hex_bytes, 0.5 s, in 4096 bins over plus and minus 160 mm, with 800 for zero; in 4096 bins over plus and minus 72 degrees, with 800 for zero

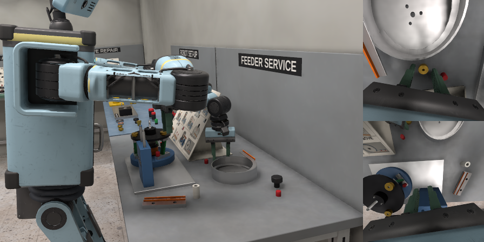R -69 312 1144, -1 100 0, 41 1 -91, 23. L 123 472 1241, 0 100 0, -99 0 12, 41. Base. Camera 494, -2 24 97, 100 6 0

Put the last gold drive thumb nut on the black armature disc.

800800800800800800CB07FB7FE84C800800800A07800800800
